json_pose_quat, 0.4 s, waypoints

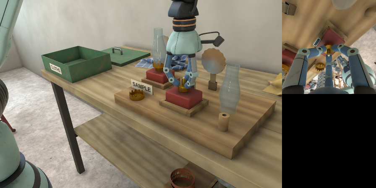R 458 -101 114, 0 0 -100, -96 -29 0, 19, tips 0 -16 145, 16 8 145, -16 9 145. Base. Camera 47 -516 370, 48 76 -44, 82 -56 -8
{"arm": {"position": [0.458, -0.101, 0.114], "rotation": [0.001, 0.802, -0.598, -0.001], "gripper": 0.019, "thumb": [0.000, -0.016, 0.145], "index": [0.016, 0.008, 0.145], "middle": [-0.016, 0.009, 0.145]}, "base": [0.000, 0.000, 0.000]}

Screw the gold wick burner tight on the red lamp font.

{"arm": {"position": [0.459, -0.101, 0.111], "rotation": [0.001, 0.690, -0.724, -0.001], "gripper": 0.004, "thumb": [0.000, 0.003, 0.134], "index": [-0.012, -0.007, 0.125], "middle": [0.011, -0.006, 0.126]}}
